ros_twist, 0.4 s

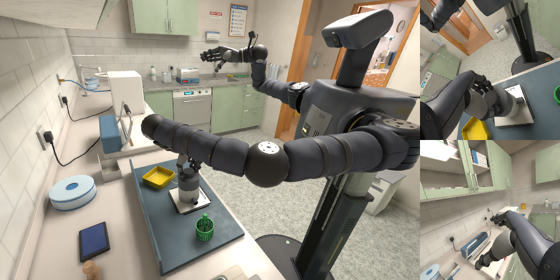R 480 -321 463, 81 28 -51, 52 -74 42, 96, tips 15 -12 123, 21 106 124, 4 106 125, -13 107 122, -28 104 102. L 563 51 137, -1 -1 -100, 77 63 -1, 40, tips 15 -19 124, 21 -75 126, 4 -74 126, -12 -75 122, -28 -78 110. Camera 541 604 550, -7 -89 -46, -100 6 4

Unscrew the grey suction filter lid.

right_twist: {linear: {x: 0.000, y: 0.000, z: 0.000}, angular: {x: 0.00, y: 0.00, z: 0.00}}
right_gripper: {position: 0.096}
right_thumb: {thumb_x: 0.000, thumb_y: 0.000, thumb_z: 0.000}
right_index: {index_x: 0.000, index_y: 0.000, index_z: 0.000}
right_middle: {middle_x: 0.000, middle_y: 0.000, middle_z: 0.000}
right_ring: {ring_x: 0.000, ring_y: 0.000, ring_z: 0.000}
right_little: {little_x: 0.000, little_y: 0.000, little_z: 0.000}
left_twist: {linear: {x: 0.001, y: 0.000, z: 0.002}, angular: {x: 0.00, y: -0.01, z: -0.11}}
left_gripper: {position: 0.034}
left_thumb: {thumb_x: 0.000, thumb_y: 0.005, thumb_z: 0.000}
left_index: {index_x: 0.000, index_y: 0.019, index_z: -0.001}
left_middle: {middle_x: 0.000, middle_y: 0.013, middle_z: -0.001}
left_ring: {ring_x: 0.000, ring_y: 0.017, ring_z: 0.000}
left_little: {little_x: 0.000, little_y: 0.014, little_z: 0.000}
